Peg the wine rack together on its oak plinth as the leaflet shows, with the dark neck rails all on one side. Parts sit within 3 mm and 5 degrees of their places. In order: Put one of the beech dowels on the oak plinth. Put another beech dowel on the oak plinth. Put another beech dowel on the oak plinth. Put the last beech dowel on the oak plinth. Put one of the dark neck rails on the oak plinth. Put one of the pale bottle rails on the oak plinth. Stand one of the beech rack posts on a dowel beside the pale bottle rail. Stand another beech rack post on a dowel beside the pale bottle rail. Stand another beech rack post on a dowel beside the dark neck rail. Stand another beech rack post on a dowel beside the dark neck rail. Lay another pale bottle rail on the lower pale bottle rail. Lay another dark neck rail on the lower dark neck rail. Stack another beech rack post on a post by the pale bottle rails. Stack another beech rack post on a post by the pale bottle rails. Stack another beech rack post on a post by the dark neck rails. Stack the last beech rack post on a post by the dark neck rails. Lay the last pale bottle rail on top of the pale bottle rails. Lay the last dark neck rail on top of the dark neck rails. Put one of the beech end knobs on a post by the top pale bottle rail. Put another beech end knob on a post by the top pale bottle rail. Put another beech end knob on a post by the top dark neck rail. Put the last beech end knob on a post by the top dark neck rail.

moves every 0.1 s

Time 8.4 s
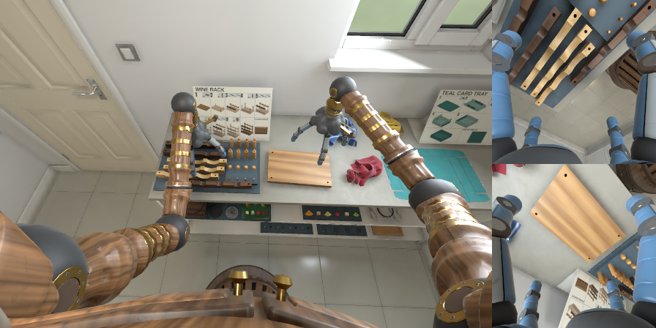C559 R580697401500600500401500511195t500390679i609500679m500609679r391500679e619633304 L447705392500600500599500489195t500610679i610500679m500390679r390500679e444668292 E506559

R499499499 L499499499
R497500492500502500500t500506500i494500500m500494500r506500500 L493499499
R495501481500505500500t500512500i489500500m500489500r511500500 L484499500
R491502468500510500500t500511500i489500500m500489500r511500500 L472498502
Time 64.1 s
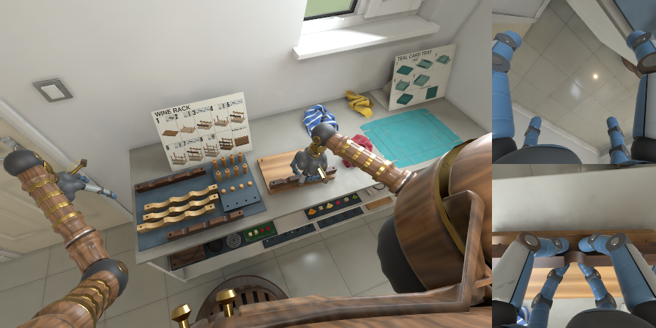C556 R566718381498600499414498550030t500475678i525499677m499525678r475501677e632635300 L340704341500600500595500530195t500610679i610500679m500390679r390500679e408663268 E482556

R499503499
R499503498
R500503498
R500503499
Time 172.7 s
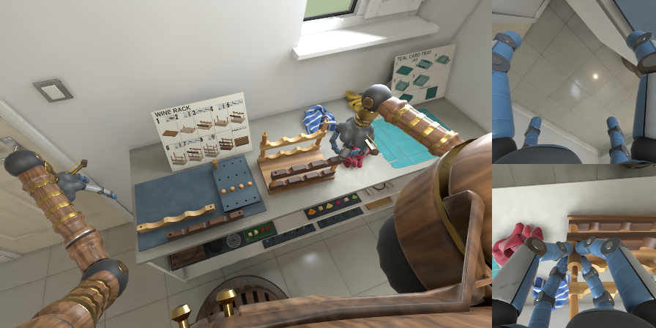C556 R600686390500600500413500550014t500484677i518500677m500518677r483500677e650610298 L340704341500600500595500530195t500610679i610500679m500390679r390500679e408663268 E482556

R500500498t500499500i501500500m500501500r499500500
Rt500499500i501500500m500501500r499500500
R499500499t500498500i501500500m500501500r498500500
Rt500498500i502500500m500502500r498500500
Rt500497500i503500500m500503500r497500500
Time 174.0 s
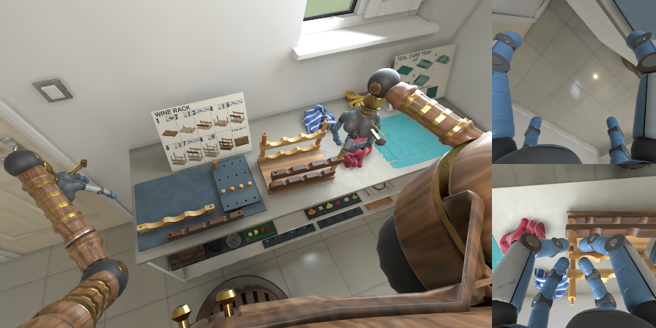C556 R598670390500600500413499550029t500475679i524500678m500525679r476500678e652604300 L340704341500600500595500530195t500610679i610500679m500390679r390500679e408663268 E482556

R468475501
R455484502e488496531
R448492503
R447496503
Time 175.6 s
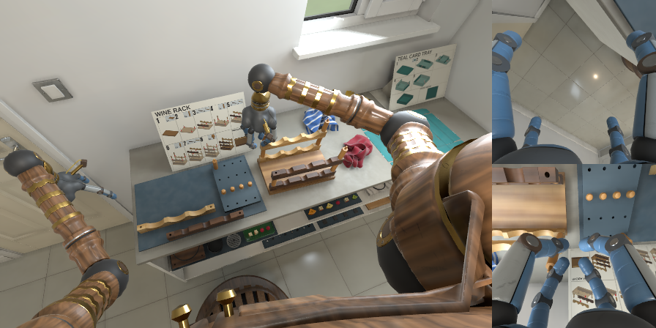C556 R512673396500600499413501550030t500475679i525500678m500525679r476500678e605611351 L340704341500600500595500530195t500610679i610500679m500390679r390500679e408663267 E482556

R450512502e456502521
R450513502501500500500
R451516502
R452518502
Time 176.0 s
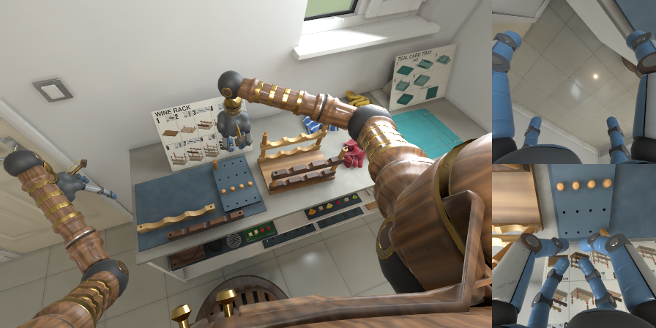C556 R489679397501600499413501550030t500475679i525500678m500525679r476500678e585613359 L340704341500600500595500530195t500610679i610500679m500390679r390500679e409663267 E482556

R454521502e456505509
R457525502e457505507
R462530502e460509502
R469535501e465511498
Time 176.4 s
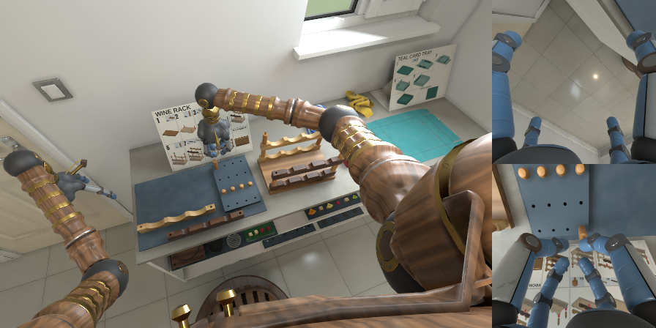C556 R468693398501600499413502550030t500475679i525500678m500525679r476500678e566615361 L340704341500600500595500530195t500610679i610500679m500390679r390500679e409663267 E482556

R481532500
R492525500
R499514500
R502504500
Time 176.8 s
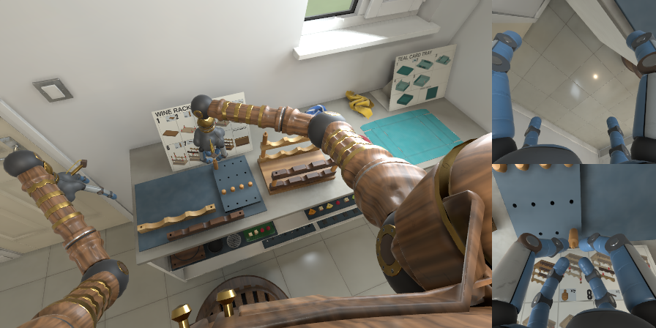C556 R464703399501600500413501550030t500475679i525500678m500525679r476500678e559620360 L340704340500600500595500530195t500610679i610500679m500390679r390500679e409663267 E482556

hold
hold
hold
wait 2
R502500500
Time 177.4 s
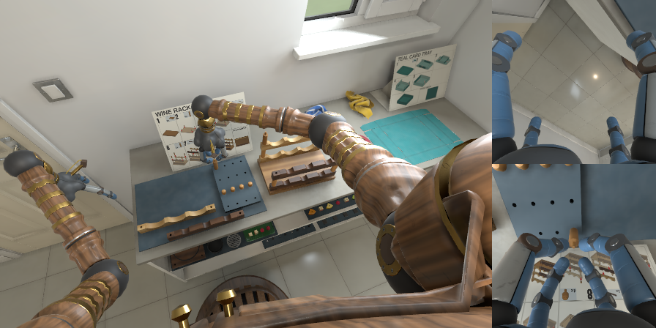C556 R464703399500600500413500550030t500475679i525500678m500525679r476500678e560620359 L340704341500600500595500530195t500610679i610500679m500390679r390500679e409663267 E482556

hold
hold
hold
R501507498
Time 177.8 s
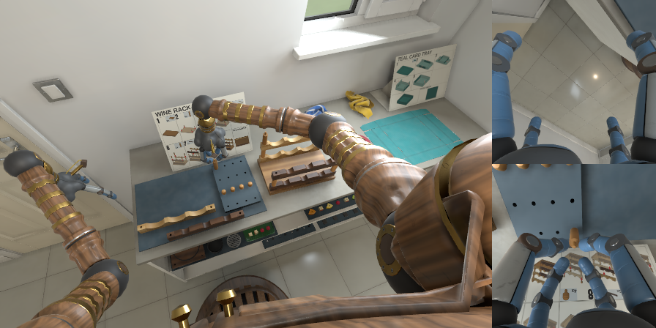C556 R464703399500600500413500550030t500475679i525500678m500525679r476500678e560620359 L340704341500600500595500530195t500610679i610500679m500390679r390500679e409663267 E482556

R501516498
R501524498
R501529498500500501500e492509495
R501525498
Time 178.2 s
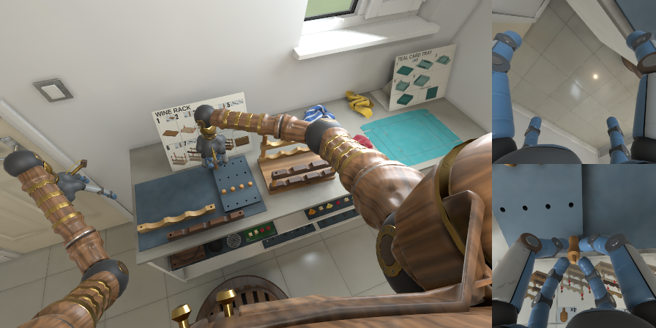C556 R464713399500600499413500550030t500475679i525500678m500525679r476500678e558624357 L340704341500600500595500530195t500610679i610500679m500390679r390500679e409663267 E482556

R502518499t500502500i498500500m500497500r502500500
R501510499500500500500t500505500i496500500m500495500r504500500
R501503499m500495500
Rt500505500i496500500m500494500r504500500
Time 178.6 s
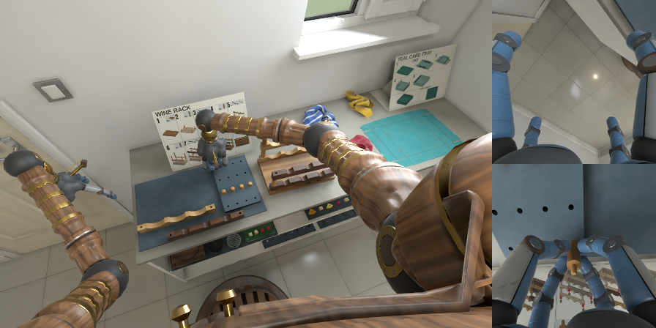C556 R464719399500600499413501550021t500480679i522500679m500520679r479500679e557626356 L340704341500600500595500530195t500610679i610500679m500390679r390500679e409663267 E482556

Rt500505500i496500500m500495500r504500500
Ri496500500r504500500
R501498499t500504498i496500498m500493497r505500498
R501488499t500510493i486500491m500482489r514500491
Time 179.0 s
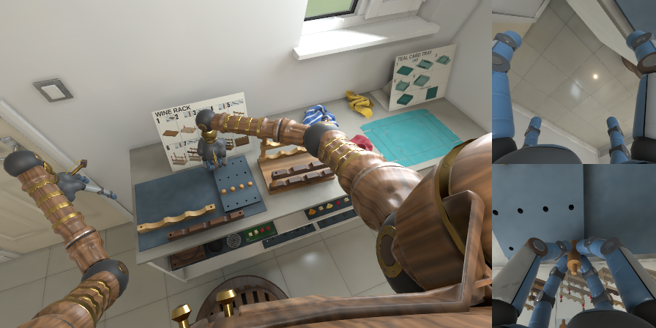C556 R464718398500600499413500550016t500482679i519500679m500518680r482500679e557626356 L340704341500600500595500530195t500610679i610500679m500390679r390500679e409663267 E482556

R502476499t500515491i479500487m500476485r521500487
R510467496t500513492i483501490m500479487r517500490
R519463492t500514492i482501489m500478486r518500489e524489505
R530465488i481501489m500477486r519500489e533490503
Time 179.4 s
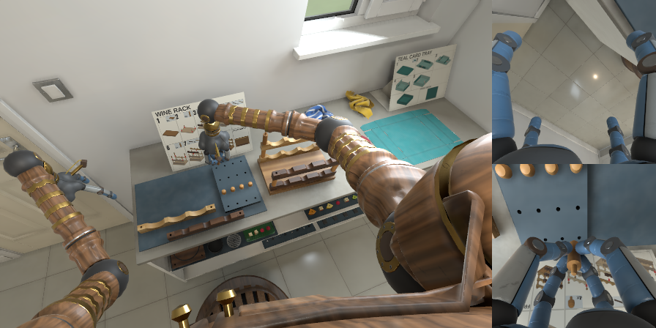C556 R470703396500600500413500550014t500483678i518499677m500517679r483500677e565622358 L340704340500600500595500530195t500610679i610500679m500390679r390500679e409663267 E482556

R538469485t500515491i480501488r520500488e539493498
R542473483m499477485
R544477481
R544479481
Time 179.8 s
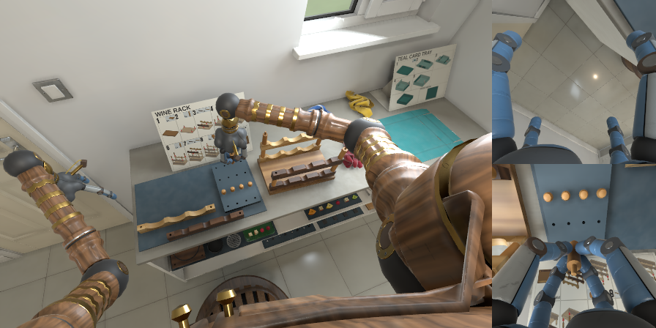C556 R488692389499600501413499550014t500483678i517499677m500517679r483500677e584620354 L340704341500600500595500530195t500610679i610500679m500390679r390500679e409663267 E482556

R545480481m499476485e540495488
R545482481t500516491e540493486
R546482481e539494483
R546482481e539493481
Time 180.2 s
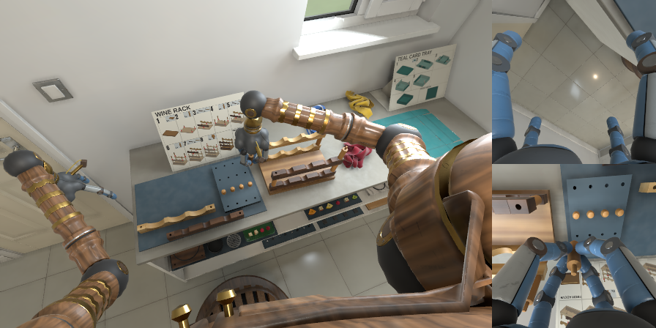C556 R508684381499600500413499550014t500483678i517499677m500517679r483500677e604618347 L340704341500600500595500530195t500610679i610500679m500390679r390500679e408663267 E482556

R546483481
R545485481
R542487481
R533493485
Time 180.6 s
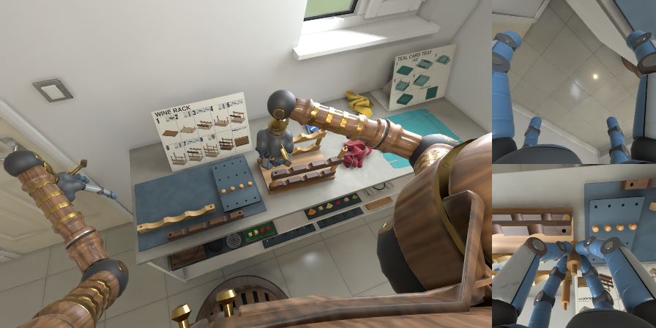C556 R526677373499600500413499550014t500483678i517499677m500517679r483500677e621616335 L340704341500600500595500530195t500610679i610500679m500390679r390500679e408663268 E482556

R522499490
R511501495
R503500498
hold
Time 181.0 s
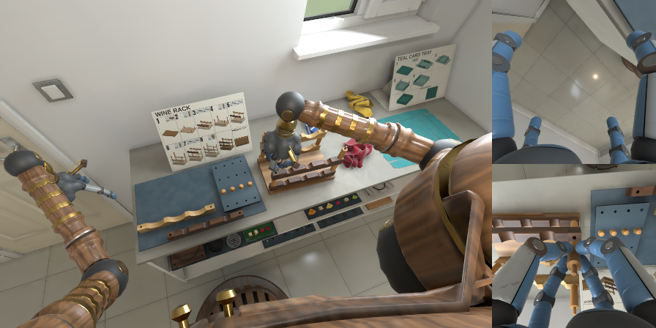C556 R531678372500600499413500550014t500483678i517499677m500517679r483500677e626616331 L340704341500600500595500530195t500610679i610500679m500390679r390500679e408663268 E482556

hold
hold
hold
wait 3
R499500498i481502489
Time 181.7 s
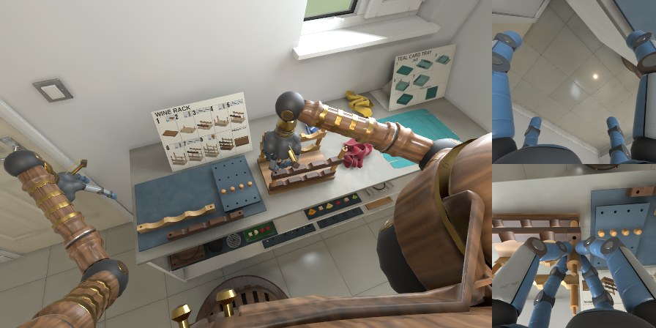C556 R530678372500600499413500550014t500483678i517499677m500517679r483500677e626615331 L340704341500600500595500530195t500610679i610500679m500390679r390500679e408663268 E482556

R499503497
R500504497
R500504497
R500504498
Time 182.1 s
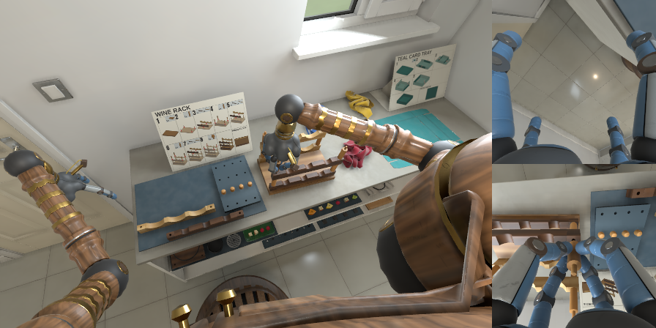C556 R530680371500600499413500550014t500483678i517500677m500517679r483500677e626616330 L340704341500600500595500530195t500610679i610500679m500390679r390500679e408663268 E482556

R500505499
R500504499
R500504499
R500504499
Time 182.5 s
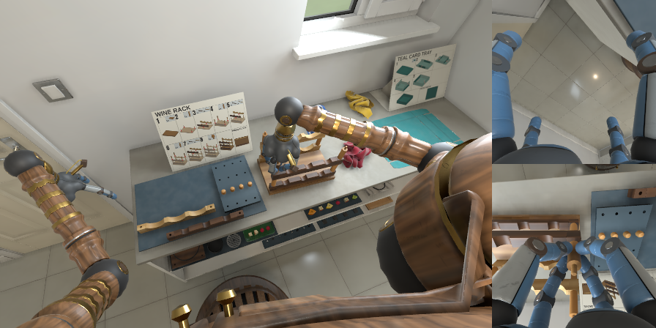C556 R530682371500600499413500550014t500483678i517500677m500517679r483500677e626617330 L340704341500600500595500530195t500610679i610500679m500390679r390500679e408663268 E482556

R500504498
R500504499e500499502
R500504499
R500504499
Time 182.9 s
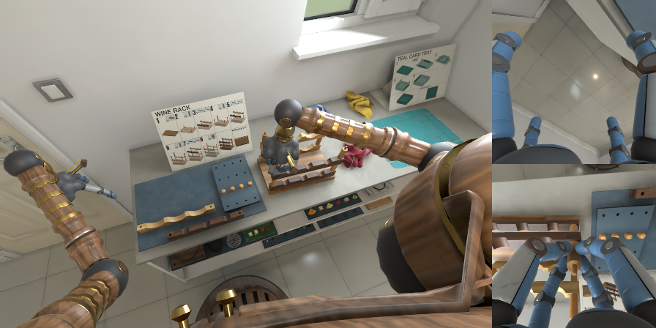C556 R530684371500600499413500550014t500483678i517500677m500517679r483500677e626617330 L340704341500600500595500530195t500610679i610500679m500390679r390500679e408663268 E482556

R500504499
R500502499
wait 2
Rt500510495i489501494m499485492r512500494
Rt500502499i498500499m500497499r502500499
Rt500499500i501500500m500501500r499500500
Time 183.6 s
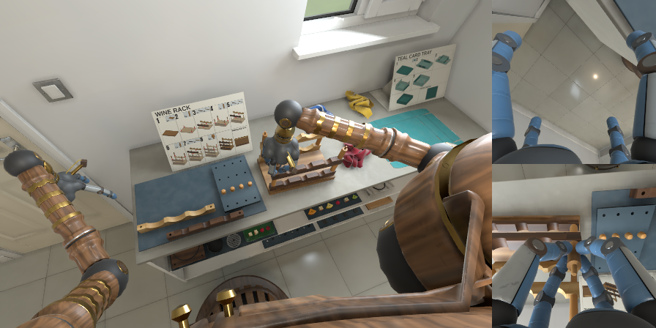C556 R530685371500600499413500550016t500482679i518500678m500518679r482500678e626618330 L340704341500600500595500530195t500610679i610500679m500390679r390500679e408663268 E482556

Rt500499500i501500500m500501500r499500500
Rt500498499i502500499m500502499r498500499
Rt500498499i502500499m500502499r498500499
Rt500495500i506500500m500506499r494500500
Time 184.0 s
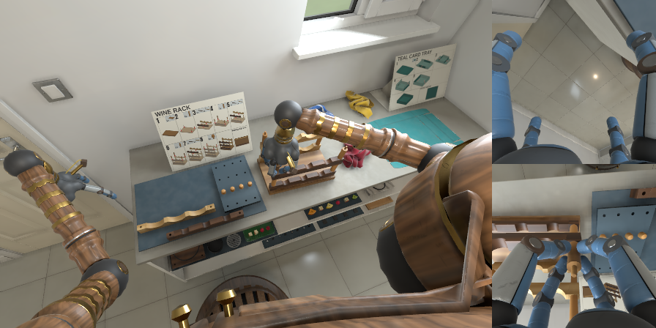C556 R530685371500600499413500550021t500480678i521500677m500520678r480500677e626618330 L340704341500600500595500530195t500610679i610500679m500390679r390500679e408663268 E482556

R500497498i505500501m500505500r495500501
R500491498t500496501i503500502
R500484499
R500475499r499500501
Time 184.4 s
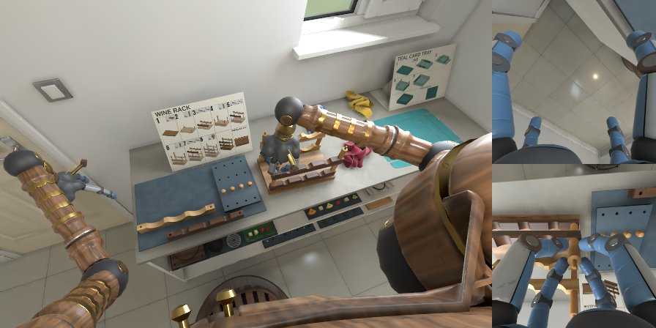C556 R530680371500600499413500550030t500475679i525500679m500525678r475500678e626617330 L340704341500600500595500530195t500610679i610500679m500390679r390500679e408663268 E482556

R498469499t500497500i503500500m500503501r496500501
R493471497t500493500i507500500m500507501r493500501
R486476494m500507500e493479521
R474488489500499500500e485475529
